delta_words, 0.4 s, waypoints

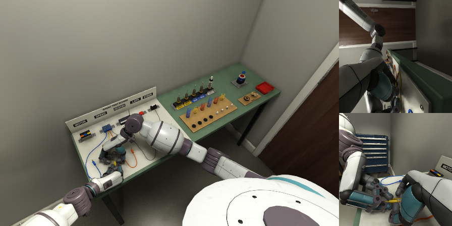R -246 939 448, 2 89 -45, -100 0 -4, 13, tips 24 34 130, 26 79 135, 9 54 93. L -234 925 421, -15 50 85, -98 7 -21, 0, tips 21 -50 152, 24 -75 156, 9 -56 78. Base. Camera 1769, 4 76 65, 100 -5 0

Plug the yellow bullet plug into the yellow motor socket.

R right 2 up 1 tipaway 0 open 9t501491502i499500500m500500499 L left 4 down 1 ccw 1t502491497i504521493m500500500 B500500500
